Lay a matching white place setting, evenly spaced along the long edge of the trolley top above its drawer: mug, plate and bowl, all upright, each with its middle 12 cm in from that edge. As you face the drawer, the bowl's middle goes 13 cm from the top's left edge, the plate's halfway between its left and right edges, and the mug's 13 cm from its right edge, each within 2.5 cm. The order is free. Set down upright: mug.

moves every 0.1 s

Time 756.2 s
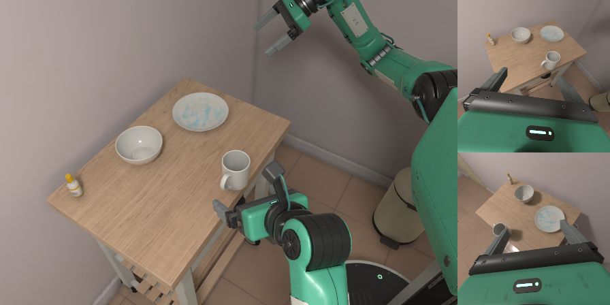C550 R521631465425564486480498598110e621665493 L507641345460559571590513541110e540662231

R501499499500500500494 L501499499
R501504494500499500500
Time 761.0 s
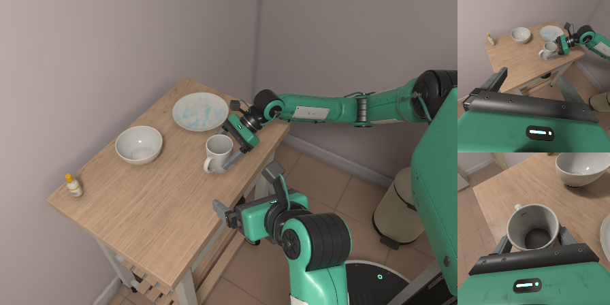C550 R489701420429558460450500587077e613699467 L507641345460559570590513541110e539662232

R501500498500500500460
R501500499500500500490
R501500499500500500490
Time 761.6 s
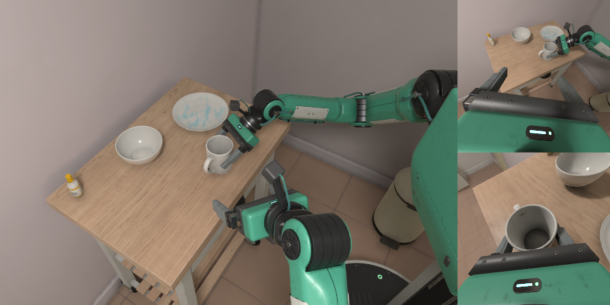C550 R489700420430558460450500587076e612700467 L507641345460559570590513541110e539662232

R501482499
R502483500
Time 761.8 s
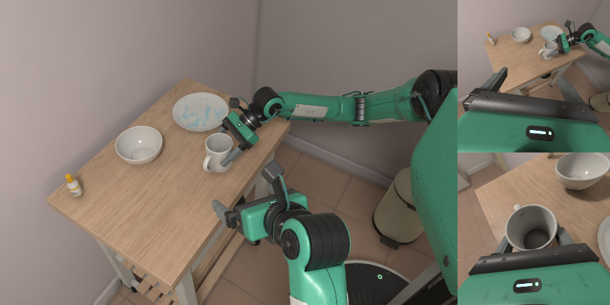C550 R489697420430558460450500587076e611699468 L507641345460559570590513541110e539662232

R502488500
hold
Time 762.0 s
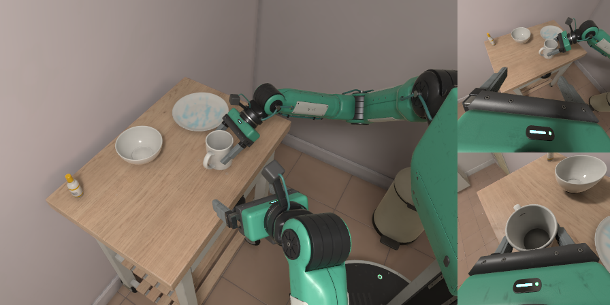C550 R489695420430558460450500587076e610698468 L507641345460559570590513541110e539662232

hold
hold
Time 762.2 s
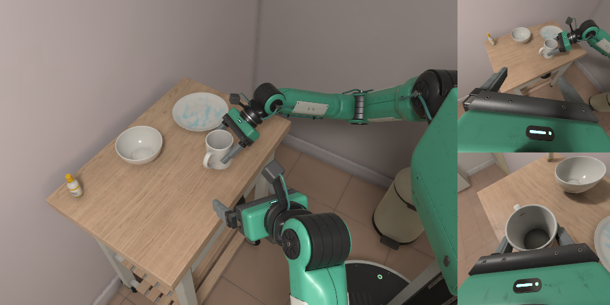C550 R489695420429558460450500587076e610698469 L507641345460559570590513541110e539662232

R506498508500504500500
R511498519500508500500
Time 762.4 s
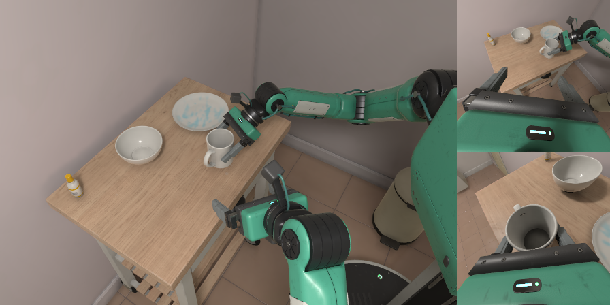C550 R490695422428558462454500589076e611698469 L507641345460559570590513541110e539662232

R518498531500512501500
R522498541500516501500
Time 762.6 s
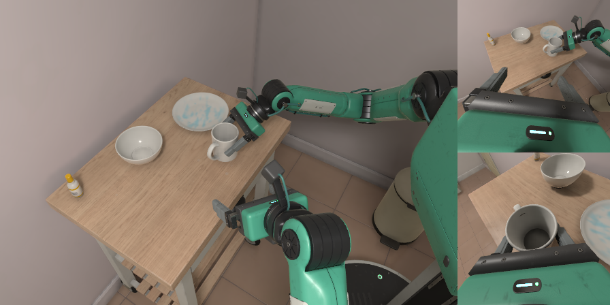C550 R493695427426558467459500591076e617698469 L507641345460559571590513541110e539662232

R525499546500518500500
R525499547500519500500
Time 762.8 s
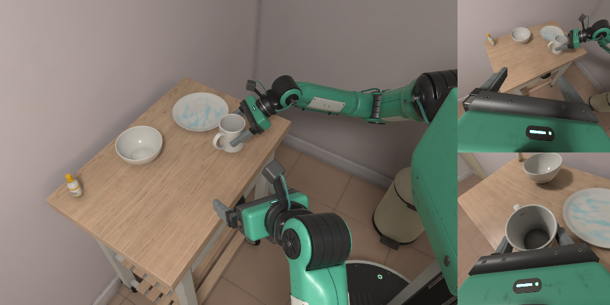C550 R499695440421558479475500597076e625698469 L507641345460559570590513541110e539662232

R526499547500519500500
R525499546500518500500
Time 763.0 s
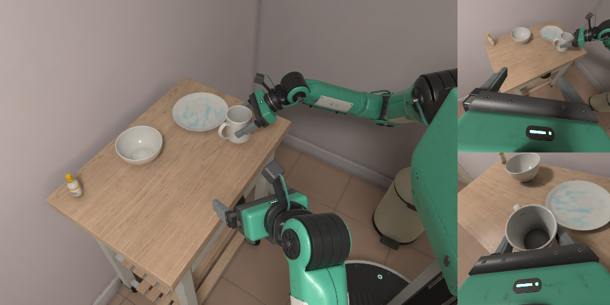C550 R505695449419558490488500599076e633699467 L507641345460559570590513541110e539662232

R521506537501514500500
R516512527501510500500
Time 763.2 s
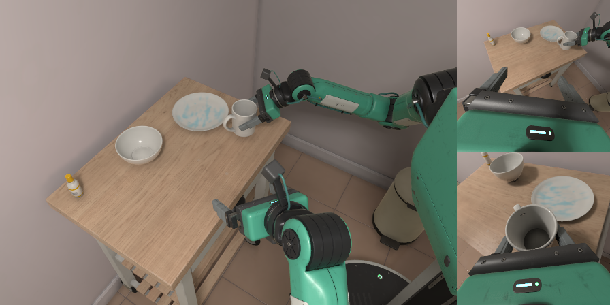C550 R509697457419558498497500600076e639699465 L507641345460559570590513541110e539662232

R509514514500506500500
R503512504500502500528
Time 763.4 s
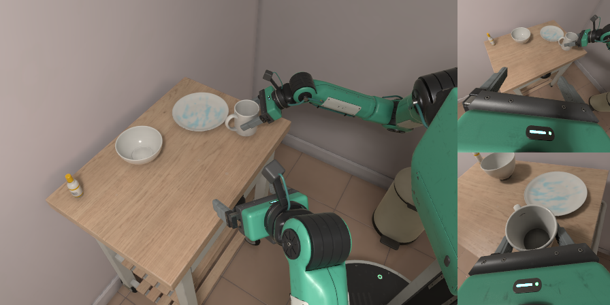C550 R510699459419558500500500600076e642701463 L507641346460559570590513541110e539662232

R501507499
hold
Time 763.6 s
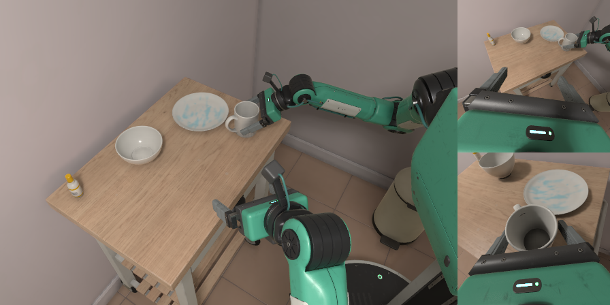C550 R510701459419558500500500600103e642701462 L507641345460559570590513541110e539662232

hold
hold
hold
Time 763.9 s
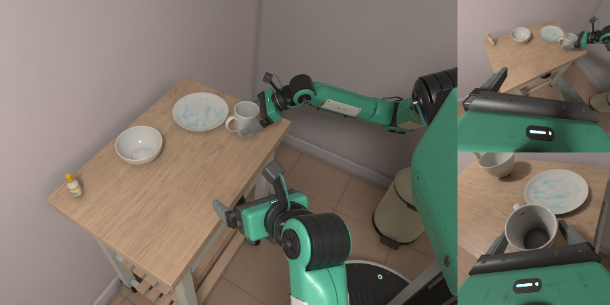C550 R510701459419558500500500600104e642701462 L507641345460559570590513541110e539662232

R503488499
R507475499
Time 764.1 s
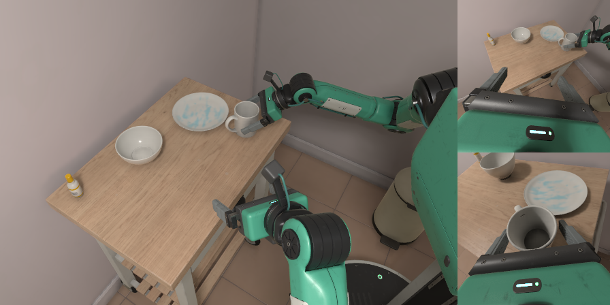C550 R511698459419558500500500600104e642701462 L507641345460559570590513541110e539662232

R510460499
R508454496500500500460
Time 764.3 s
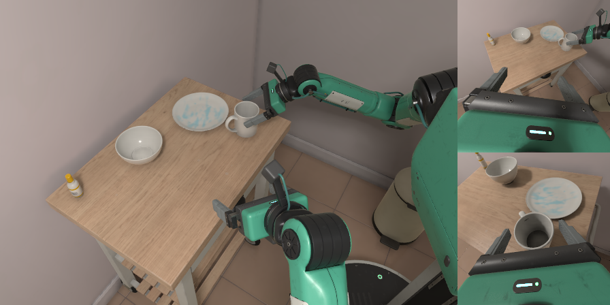C550 R512692459419558500500500600104e642699465 L507641345460559570590513541110e539662232

R489464487501499501460
R468482477502497501460
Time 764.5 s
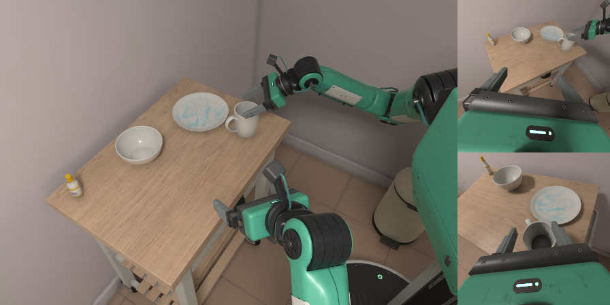C550 R509683456418558500499499600064e637697468 L507641345460559570590513541110e539662232

R454495471503495501460
R451501470503495501500
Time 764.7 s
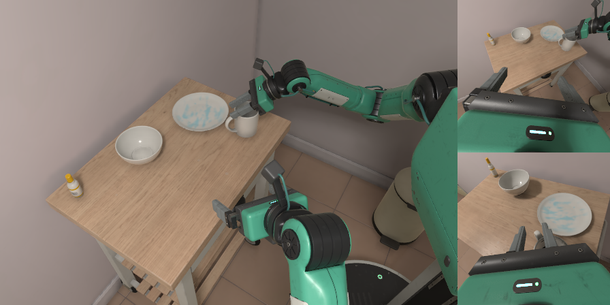C550 R501683451418557498496497600035e626697470 L507641345460559570590513541110e539662232

R451503470503495501500 L502499499
R452504469503495502500
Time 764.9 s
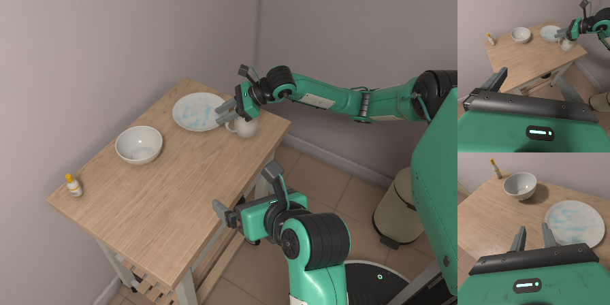C550 R491684446418557497493495600034e614697470 L507641346460559570590513541110e539662232

R451504468503495502500
R451504468502495502500
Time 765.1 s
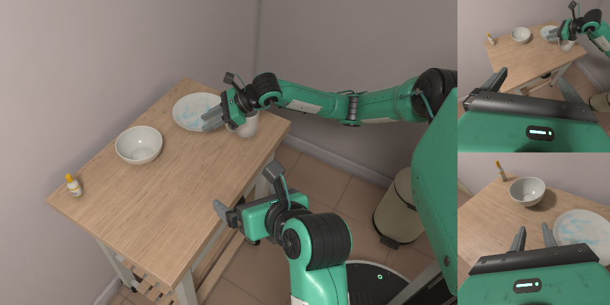C550 R478685438417556495489493599034e604698467 L507641345460559570590513541110e539662232

R450504469502495502500
R451504469503495502500
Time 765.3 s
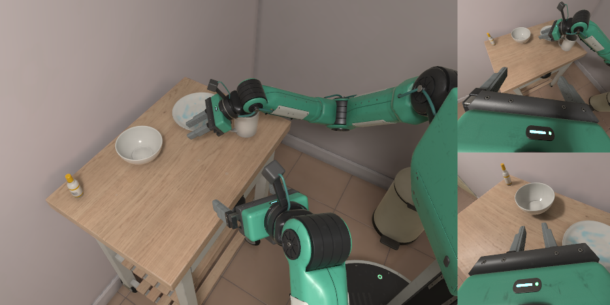C550 R467686432417555493486491599034e594699463 L507641345460559570590513541110e539662232

R451504469503495502500
R452504469503495502500
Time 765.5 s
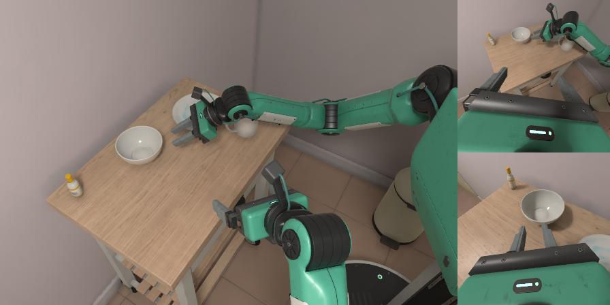C550 R456687425417555491482489598034e584699458 L507641345460559570590513541110e539662232

R454504470503495501500
R459503473502495501500
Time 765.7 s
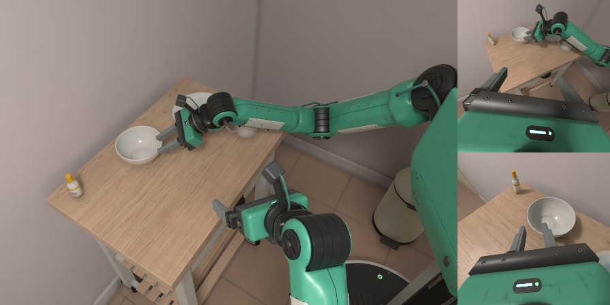C550 R449688421417555490480487597034e575698453 L507641345460559570590513541110e539662232

R469502479501497501500
R481501486501498501500
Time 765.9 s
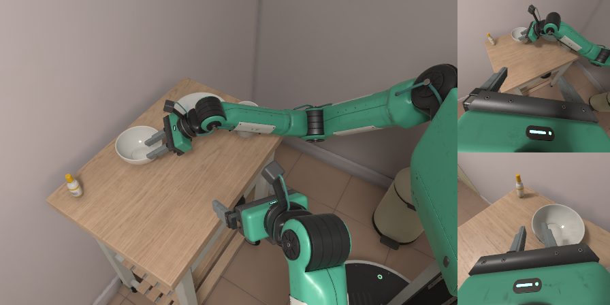C550 R442689416417554489478486596034e569696449 L507641345460559570590513541110e539662232

R492500493
hold
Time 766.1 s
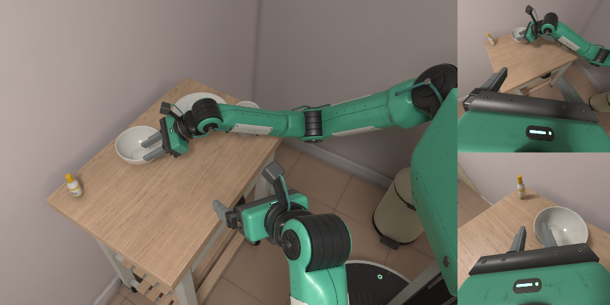C550 R439689415417554488477485596034e567696447 L507641345460559570590513541110e539662232

hold
hold
